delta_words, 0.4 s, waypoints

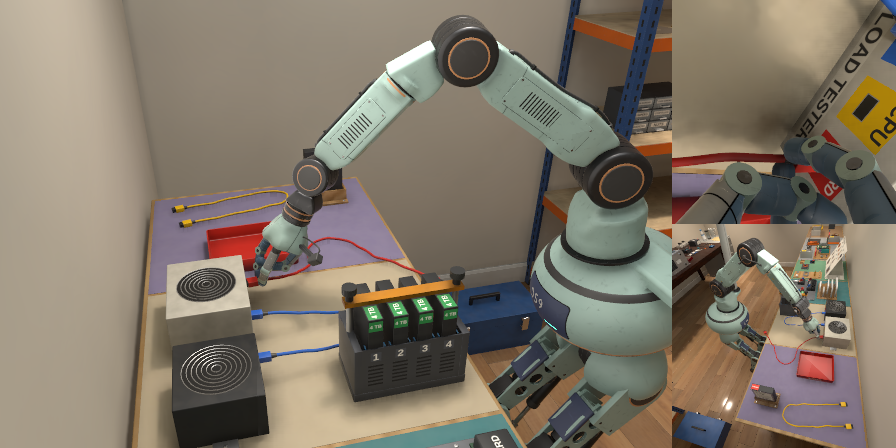R -155 702 1010, -43 90 -9, -87 -44 -21, 21, tips 0 28 103, 4 6 146, -17 9 149. Base. Camera 757, -1 49 87, 100 2 0

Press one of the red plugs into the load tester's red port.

R left 6 up 2 near 3 tipleft 1 open 12t500500500i517500500m506511500 B500500500
